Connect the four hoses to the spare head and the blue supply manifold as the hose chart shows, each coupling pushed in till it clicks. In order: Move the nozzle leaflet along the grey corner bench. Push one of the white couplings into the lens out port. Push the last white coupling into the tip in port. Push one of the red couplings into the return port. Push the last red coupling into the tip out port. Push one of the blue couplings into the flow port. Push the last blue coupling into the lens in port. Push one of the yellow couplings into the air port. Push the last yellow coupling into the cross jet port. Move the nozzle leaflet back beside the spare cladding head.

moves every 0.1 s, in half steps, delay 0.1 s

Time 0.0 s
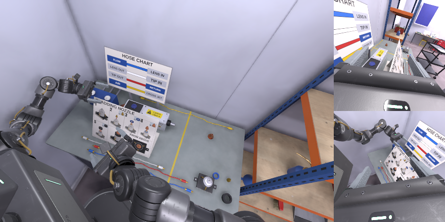C558 R460637302445550567563472572110e557603235 L429689394599507488488498401110e339699345

hold
L511488500497500503500e497490508
L527470503493500509496e492472524
L553454505487500516500e505460545
L576444509483498522487e526452563
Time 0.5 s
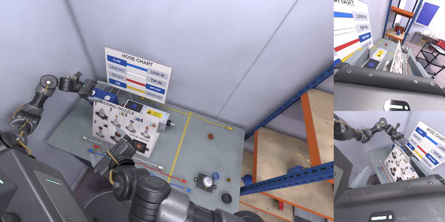C558 R460637302445550567563472572110e557603235 L432685394599511488488494401109e339696347

L592444512482494526500e548448574
L601444512482490531486e554434580
L602448514482486531500e564428578
L598448516482482531480e570418576
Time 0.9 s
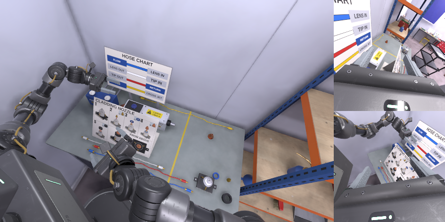C558 R461637302445550567563472572110e557603235 L451674396596527489495480402083e346686361

L594450515486476529500e575418567
L587454516487472528474e576420559
L582460513490468525500e579422549
L578464513492464524480e576422541
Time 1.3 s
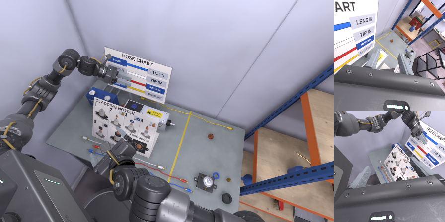C558 R460637302445550567563472572110e557602236 L469665400589545501515471406043e361670375

L573472511493464522500e575422533
L569476506493462520497e581424527
L564490499491464521500e583422520
L556504496489466521500e578426513
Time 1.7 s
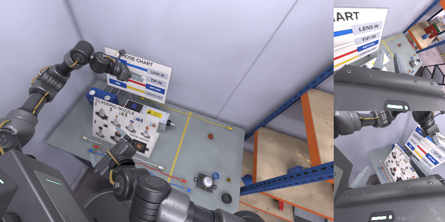C558 R460637302445550567563472572110e557602236 L483660401580557519542470415026e376655382

L544516496488468524500e571426507
L531524497488468524500e567430502
L516532498489470526500e563432497
L506536498490470525500e560434494
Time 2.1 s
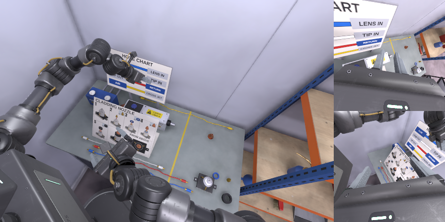C558 R461637302445550567563472572110e557602236 L492664401564571530564472429026e391640383

L503532490491470527500e560432488
L502532478492470529500e567422480
L511526457492470529500e584404468
L521518436492472529500e597394452
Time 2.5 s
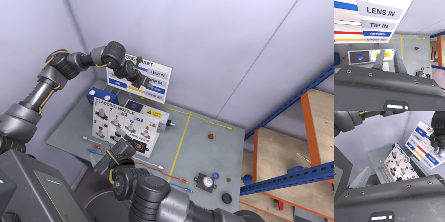C558 R460637302445550567563472572110e557602236 L492671398543583536582481446026e403627381

L525508426494472528500e604392436
L523504425497472525500e603410428
L515498439499476520500e586432433
L507498457501482515500e561454447
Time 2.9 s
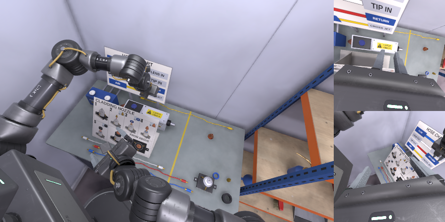C558 R461637302445550567563472572110e557603236 L497673384521590539593495463026e423607370

L500498477501488508500e536470465
hold
hold
hold
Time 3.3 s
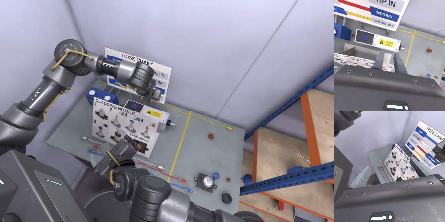C558 R461637302445550567563472572110e557603236 L498672380513590541595500470026e431600363

hold
hold
hold
L502500499
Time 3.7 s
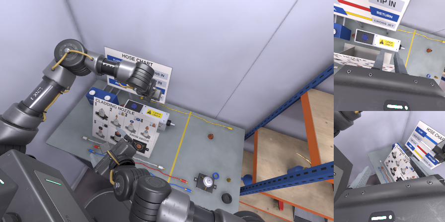C558 R461637302445550567563472572110e557603236 L498672380513591540595500470026e431600363

L501500497
hold
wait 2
B501500499
B506500490
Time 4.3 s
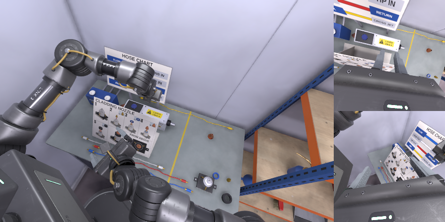C558 R461637302445550567563472572110e557603235 L498672380513591540595500470026e431600362

B515500475
L507502502 B526499457
R513502501 L513504501499500503500 B535498444
B541498435
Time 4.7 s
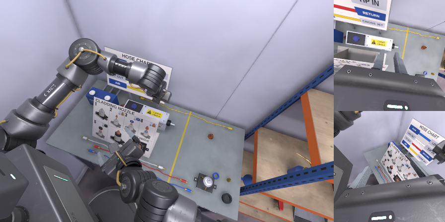C558 R470637303452550572569471566110e561602230 L515672377518590539592499461026e444600365

B544497430
L503500497 B543497430
B539497435
B534498447
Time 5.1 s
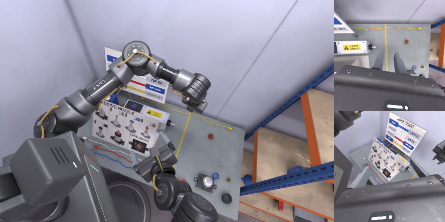C558 R500637303466550580581472552110e572603213 L558673366523591535583500444026e484600368

L493496498 B526499459
L494498502 B516499476
L491498505
R490498502 L489496504 B501500504
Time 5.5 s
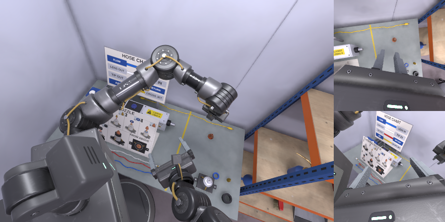C558 R514637299475550583586472543110e576603201 L578673357527591532576500436026e508600366

B499500514
R492498501 B498500523
L500500504 B498500530
B498500537
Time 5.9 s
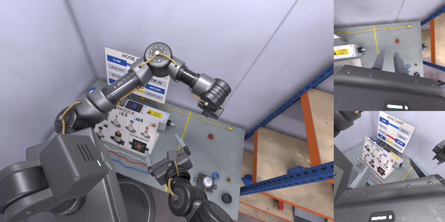C558 R509637302471550582584472547110e578602206 L571672363526591533579500439026e504600369

R501502504 B498500544
R497500503 B498500552
B498500559
B497499565
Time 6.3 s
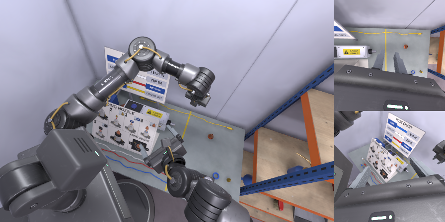C558 R503637309462550578578472556110e582603222 L557672376522591536586500448026e488600375

L496500501 B497499570
B497499574
L498500501 B497499578
B497499582
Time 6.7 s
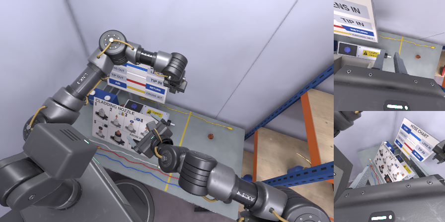C558 R489637319447550569566472570110e584602250 L529672396514591540594500466026e462600381

B497499584
B497499587
B496499588
B496499587
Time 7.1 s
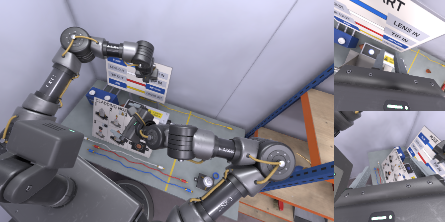C558 R470637327432550554547472584110e579602282 L490672411504591542599500490026e429600380

B497499587
B497499584
B497499583
B497499580
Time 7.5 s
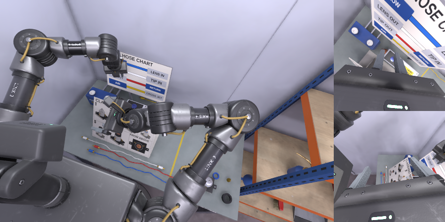C558 R446637330420550533521472594110e565602314 L442672416493591541598500518026e396600371

B497499577
B497499573
B498499567
B498499561
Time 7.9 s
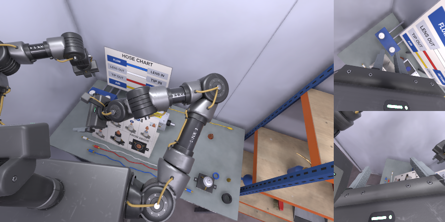C558 R428637328415550515500472596110e547602339 L405672411484591539592500539026e369600356

B498499556
B499499550
B499499542
L503500501 B499499534
